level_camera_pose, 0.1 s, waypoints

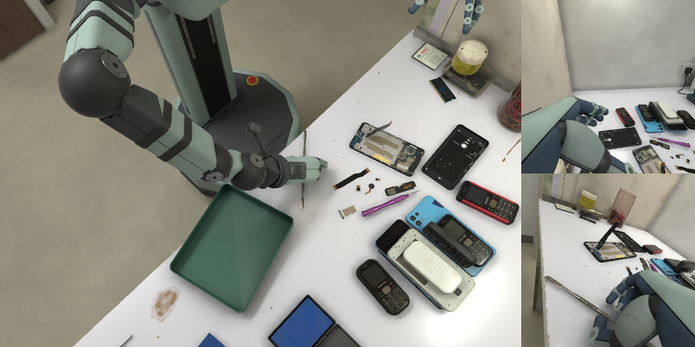R 44 804 382, 10 90 42, 99 -8 -8, 10, tips 14 23 90, 14 55 92, 5 37 62, -9 34 56. L 282 564 552, -38 66 -65, -86 -1 50, 81, tips 13 10 103, 18 -89 104, 3 -89 105, -11 -90 102. Camera 803, -6 91 41, 100 7 0
R511701345510590542599492492010t500500500i500500500m500500500r500500500 L570641388462566435414499550081t500500500i500500500m500500500r500500500

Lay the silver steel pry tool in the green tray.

R511702345510590542599492492010i500499500
